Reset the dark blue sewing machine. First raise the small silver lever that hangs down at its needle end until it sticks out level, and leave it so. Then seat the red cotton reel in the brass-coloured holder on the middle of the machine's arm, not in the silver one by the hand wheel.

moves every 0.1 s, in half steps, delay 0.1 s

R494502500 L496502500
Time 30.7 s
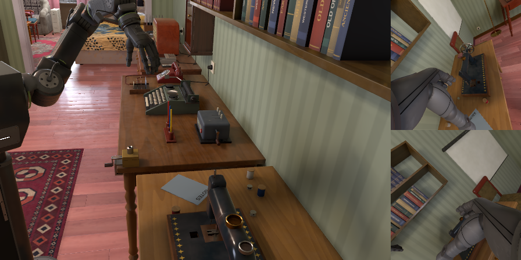C526 R401564384567503574574504433081t513490603i518589604m503590605r489590602l476588586e312626347 L463562477500600500428500569081t513510603i518411604m503410605r489410602l476412586e399540549

R494502498 L496500500
Li501500500r500509501l500502501
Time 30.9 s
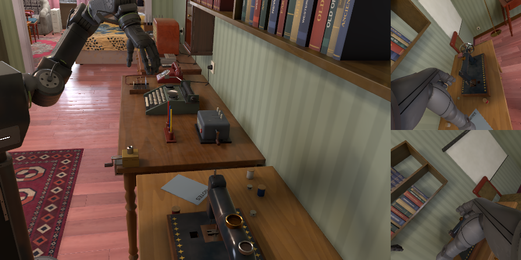C526 R401564384567504574574504432081t513490603i518589604m503590605r489590602l476588586e312626347 L464562477500600500428500569081t513510603i518411604m503410605r489410602l476412586e399540549

Lm501500500r500536496l502520506
Li502500500m502500500r502554473l505545497
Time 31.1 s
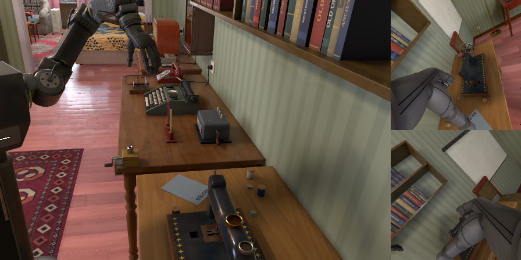C526 R401564384567503574574504433081t513490603i518589604m503590605r489590602l476588586e312626347 L463562477499600500428499569081t513510603i518411604m503410605r489416603l477414587e399540549

Lr502543457l506551473
Lr502519463l504532460
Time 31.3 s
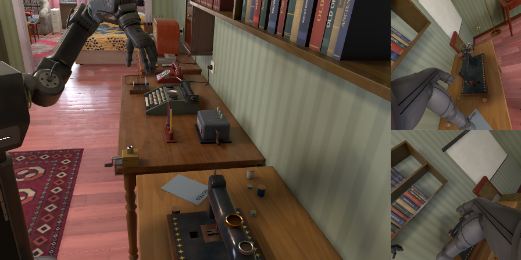C526 R401564384567503574574504433081t513490603i518589604m503590605r489590602l476588586e312626347 L463561477500600500428499569081t513510603i519411604m505410605r490458587l480447589e399540549

Lr501503481
R496502498 Lr500500495l500500488
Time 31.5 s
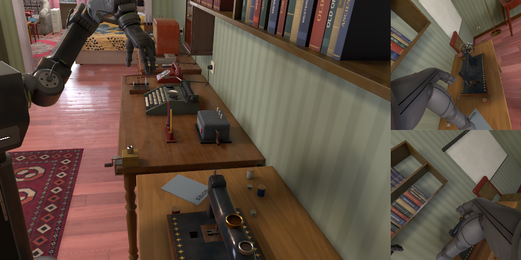C526 R401564384567503574574504433081t513490603i518589604m503590605r489590602l476588586e312626347 L463562477499600500428499569081t513511603i520411604m505410605r491467561l482468558e399540549

Li500501500r500500496l500500496
L502512496498496500500t500494501i500509501m500506500l500500498
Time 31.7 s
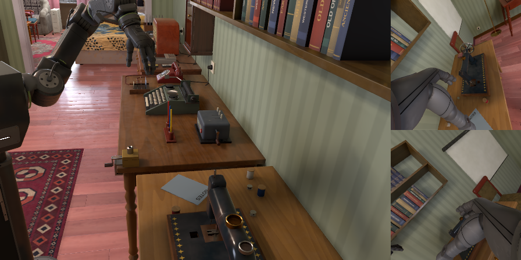C526 R401564384567503574574504433081t513490603i518589604m503590605r489590602l476588586e312626347 L463562477499600500428499569081t513511603i520411604m505410605r492467559l482468552e399540549

L517534491494490502500t500489501i500514501m500512500
L535562486488482503500t500489501i500514500m500512500e554526501
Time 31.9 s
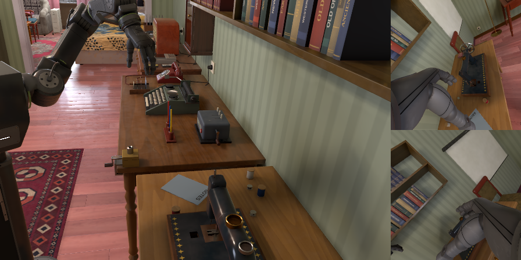C526 R401564384567503574574504433081t513490603i518589604m503590605r489590602l476588586e312626347 L464562477499600500427500568079t513507604i520417605m505414605r492467556l482468550e399540549

R494502498 L553588479482472505500t500488500i500512500m500512500e564530500
L566606474478468505500t500488500i500512500m500512500e566526494
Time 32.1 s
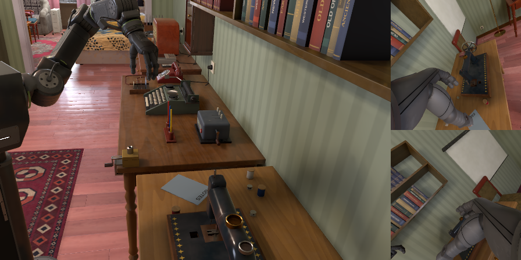C526 R401564384567503574574504433081t513490603i518589604m503590605r489590602l476588586e312626347 L467567476498600496424501565062t513500605i520427605m505422605r492467556l482467550e400541549

L572616470476464507500t500488500i500505500m500512500
L572620470476462505500t500495500i500505500m500505500
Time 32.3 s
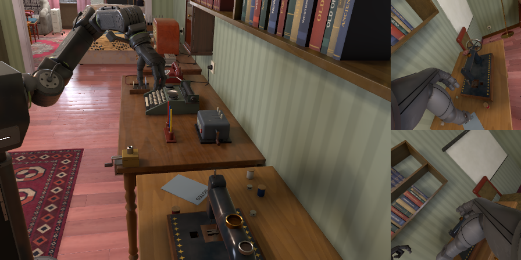C526 R401564384567504574574504433081t513490603i518589604m503590605r489590602l476588586e312626347 L473576473497599490418503557048t513492605i520434605m505430605r492467556l482467550e404543550

L572620470476462505500t500496500i500502500m500504500
L572622470474462504500t500501500i500501500m500501500
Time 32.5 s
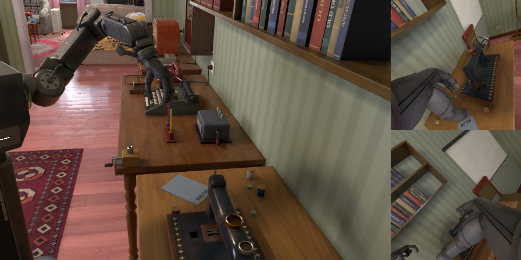C526 R401564384567503574574504433081t513490603i518589604m503590605r489590602l476588586e313626347 L479585471496599483413505548041t513488605i520435605m505434605r492467556l482467550e408543548

L572622472474462506500t500492499i500504500m500505499r500499498l500500499
L572624470474462506500t500498500i500501500m500501500r500500499l501500500
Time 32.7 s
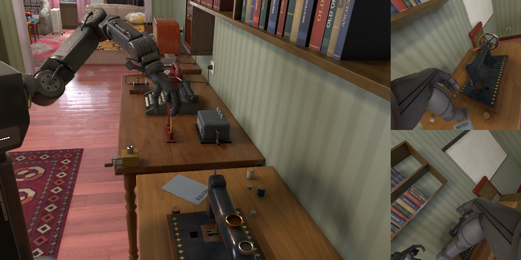C526 R401564384567503574574504433081t513490603i518589604m503590605r489590602l476588586e312626347 L485594468497597476408506539040t513488605i520436605m505435605r492467556l482467550e412543546

L572624472476462507500t500493499i500504499m500504499r500500499
L572626470476462505500t500501500i500498500m500499500r500500501
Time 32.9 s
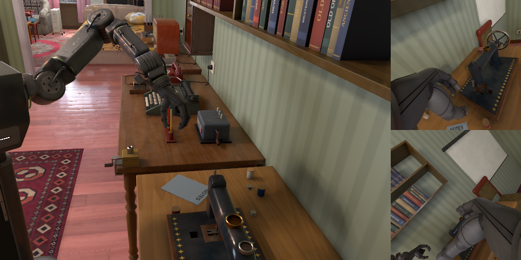C526 R401564384567503574574504433081t513490603i518589604m503590605r489590602l476588586e312626347 L491604466497595469404506528034t513484604i520438605m505437605r492466555l482467550e418543543

L570626472476462505500i500498500
L570624472474462504500
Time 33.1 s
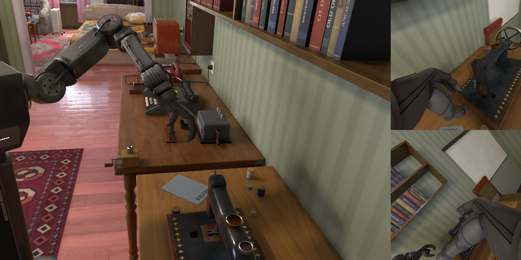C526 R401564384567503574574504433081t513490603i518589604m503590605r489590602l476588586e312626347 L497614463499593463402506519033t513483604i520438605m505438605r492466556l483467550e425547540

L570624474474460504500
L570622474476460505500
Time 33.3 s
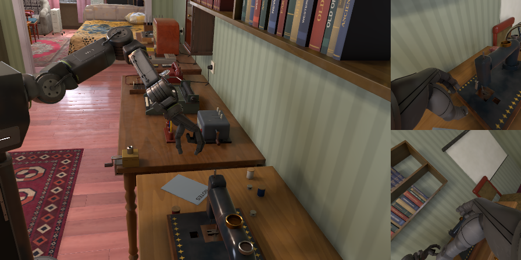C526 R401564384567504574574504433081t513490603i518589604m503590605r489590602l476588586e312626347 L503623460501590457400505508035t513484604i520437605m505437605r492466556l483467550e433557540

L568620476476460505500
L559606480480464505500
